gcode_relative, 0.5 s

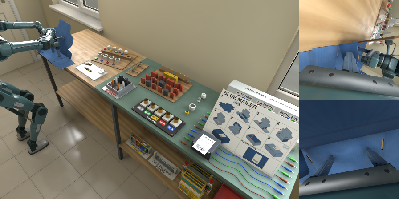R 511 -9 835, -8 0 -100, -1 -100 0, 99. L 547 130 881, -1 -81 -59, -2 -59 81, 0. Base. Camera -190 -1788 1810, 56 49 -67, 67 -75 1

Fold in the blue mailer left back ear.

T1 G91 G1 X0.0 Y0.0 Z0.0 A0.0 B0.0 C0.0 S99.5
T2 G91 G1 X2.4 Y-22.6 Z-2.1
